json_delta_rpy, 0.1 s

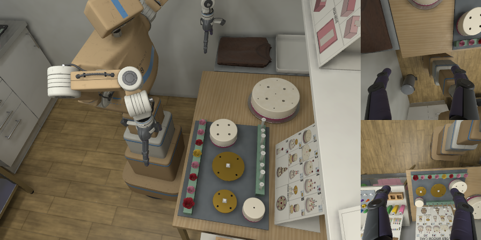R 306 -432 487, 0 0 -100, 0 100 0, 126, tips 0 -74 146, 0 74 147. L 351 282 384, 0 0 -100, 0 -100 0, 126, tips 0 75 146, 0 -74 147. Base. Camera 624 -864 1322, -24 54 -81, 96 27 -11

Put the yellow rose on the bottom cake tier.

{"right": {"position": {"x": 0.3, "y": 0.0, "z": -0.1}}, "base": {"forward": 10.6, "left": -9.8, "turn_left": -3.3}}
